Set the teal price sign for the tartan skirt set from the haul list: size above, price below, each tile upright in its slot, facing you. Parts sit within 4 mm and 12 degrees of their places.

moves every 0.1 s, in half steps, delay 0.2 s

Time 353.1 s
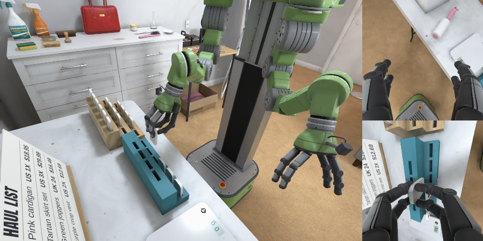C537 R486612383468592478576539552003t518473648i518493633m482492633r482473648e528583465 L590605329492588453400492503126t518574647i518426647m482426647r482574647e605594421

R506518499
R502510501498500500500
hold
hold
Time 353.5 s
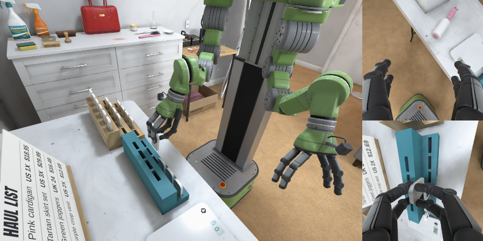C537 R487616381468592478576539552003t518473648i518493633m482492633r482473648e529585465 L590605329492588453400492503126t518574647i518426647m482426647r482574647e605594421

hold
hold
hold
R499498502
R499498504
R499498504
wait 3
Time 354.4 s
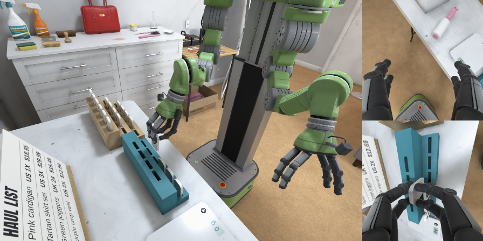C537 R487616381467592477576540552003t518473648i518493633m482492633r482473648e529585465 L590605329492588453400492503126t518574647i518426647m482426647r482574647e605594421

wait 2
R500508502
R500520502499498502500
R500536502499498504500
R498546500
R500548500
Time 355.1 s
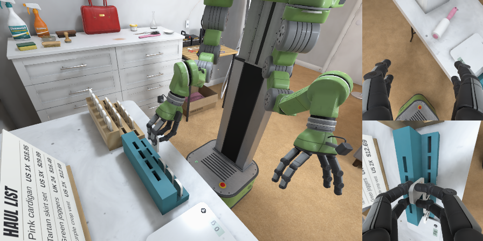C537 R487621381466591477575541552003t518473648i518493633m482492633r482473648e529587466 L590605329492588453400492503126t518574647i518426647m482426647r482574647e605594421

R500544502
R501536504
R499528504
R499522504
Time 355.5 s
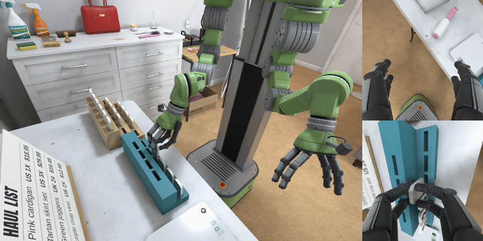C537 R487630381466591477575541552003t518473648i518493633m482492633r482473648e530591467 L590605329492588453400492503126t518574647i518426647m482426647r482574647e605594421

R500518502
R500514502
R500514502
R500516502
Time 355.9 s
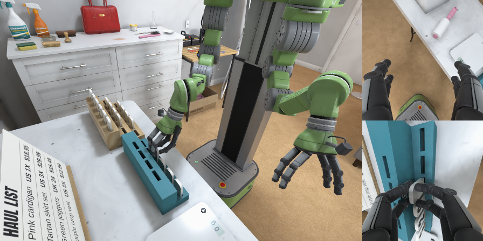C537 R487634381466591477575541552003t518473648i518493633m482492633r482473648e530592468 L590605329492588453400492503126t518574647i518426647m482426647r482574647e605594421

R500514502
R500506502
hold
hold
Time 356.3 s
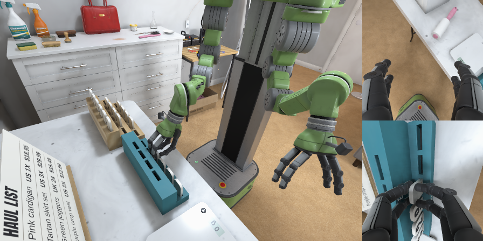C537 R487637381466591477574541552003t518473648i518493633m482492633r482473648e530593468 L590605329492588453400492503126t518574647i518426647m482426647r482574647e605594421

Rt500495500i500499500m500499500r500497500
Rt500496500i500499500m500499500
Rt500496499i500501500m500501500r500497500
Rt500496499i500501500m500501500r500497500
Ri500501501m500501501r500499499
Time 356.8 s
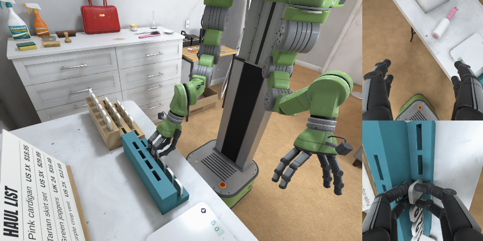C537 R487637381466591477574541552006t518470648i518492633m482492633r482471648e530593469 L590605329492588453400492503126t518574647i518426647m482426647r482574647e605594421

Rt500499499r500499499
Rt500501499
hold
Rt500501500
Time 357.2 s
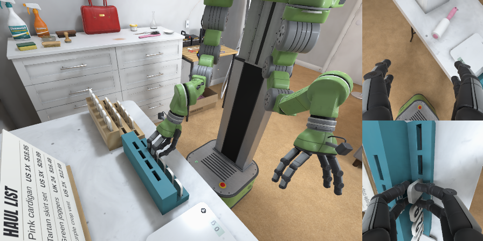C537 R487637381466591477574541552009t518468647i518493634m482493634r482469647e530593469 L590605329492588453400492503126t518574647i518426647m482426647r482574647e605594421

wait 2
R499488502e500486502
R499472502e500482498
R495446505
R487430514
R468424529
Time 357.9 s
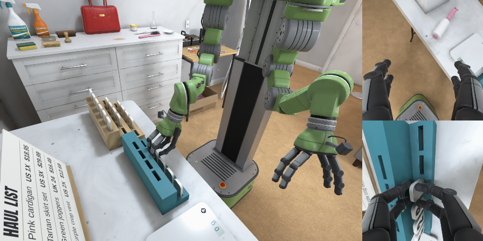C537 R487633381466591477574541552008t518469647i518493634m482493634r482469647e530590468 L590605329492588453400492503126t518574647i518426647m482426647r482574647e605593421

R448434546
R427450562
R417460571501500498500
R412466574503500497500
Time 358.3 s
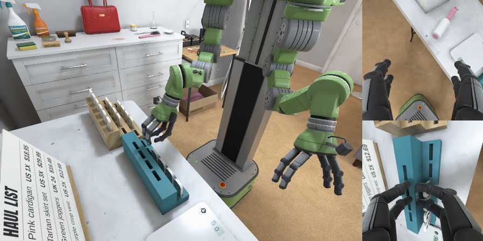C537 R479619388466591476574542552008t518469647i518493634m482493634r482469647e526587471 L590605329492588453400492503126t518574647i518426647m482426647r482574647e605593421

R412464574503500497500
R412464574503502495500
R412466574503502495500
R413466574503500497500
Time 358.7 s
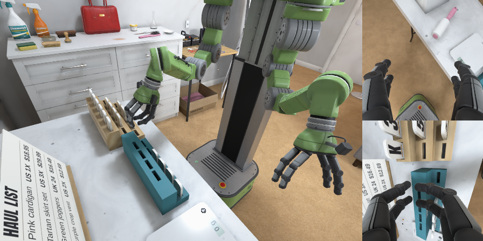C537 R458611404469592478576538553008t518469647i518493634m482493634r482469647e518585476 L590605329492588453400492503126t518574647i518426647m482426647r482574647e605593421

R415468573503500497500
R420468568503500497500
R425470562
R432472558501500498500
